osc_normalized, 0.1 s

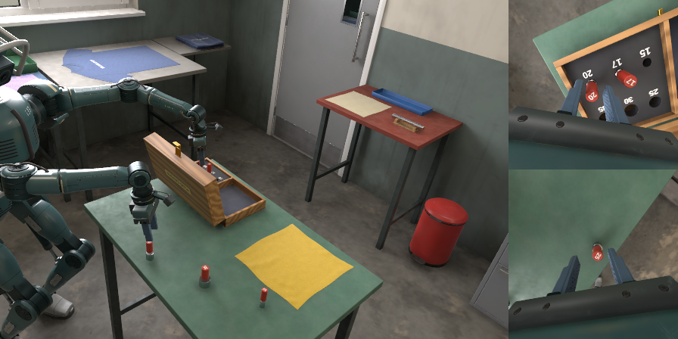R 645 -91 109, 14 3 -99, 22 -98 1, 46. L 605 431 72, 13 5 -99, 39 -92 0, 34. Base. Camera 1141 -983 988, -18 83 -53, 96 27 10

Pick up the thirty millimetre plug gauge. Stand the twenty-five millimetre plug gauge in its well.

[0.000, 0.000, 0.000, 0.000, 0.000, 0.000, 0.16, -0.012, -0.001, 0.094, 0.000, 0.000, 0.000, 0.38, 0.000, 0.000, 0.000]
